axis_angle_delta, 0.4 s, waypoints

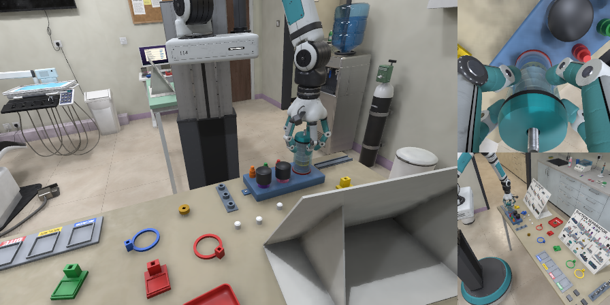R 456 283 978, 0 0 -100, -100 1 0, 51, tips 0 -34 146, 31 -10 146, 20 27 146, -20 27 146, -32 -11 146. Base. Camera 1064 8 1319, -87 7 -48, 12 99 -7

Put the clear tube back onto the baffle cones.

position: 0.0 -0.1 0.0; gripper: 6.0; thumb: 0.0 -0.5 0.0; index: 0.6 -0.2 0.0; middle: 0.3 0.5 0.0; ring: -0.3 0.4 0.0; little: -0.5 -0.2 0.0
base: 0.0 0.0 0.0
